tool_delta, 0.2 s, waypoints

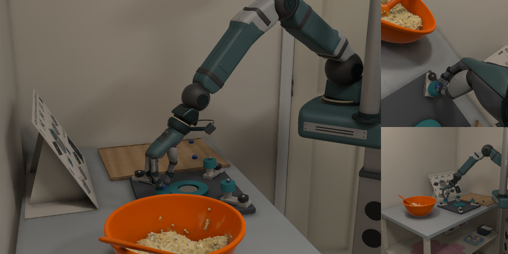R -75 510 1225, 1 100 1, -87 1 -50, 6, tips 15 36 123, 23 57 125, 7 57 125. Base. Camera 606, 0 28 96, 100 0 0

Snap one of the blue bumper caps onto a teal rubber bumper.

R501499502500500500512t500492501i501507501m500506501 B500500500
